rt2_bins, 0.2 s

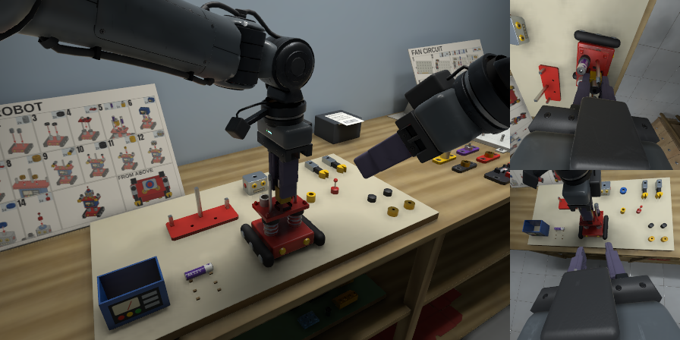R 74 -44 253, 65 27 -71, 38 -92 0, 38. L 217 30 146, 0 0 -100, -98 -18 0, 21. Base. Camera -219 195 430, 85 -23 -47, -28 -96 -4

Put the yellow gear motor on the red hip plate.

0 128 128 128 128 128 128 152 128 128 124 128 128 128 222 128 128 128
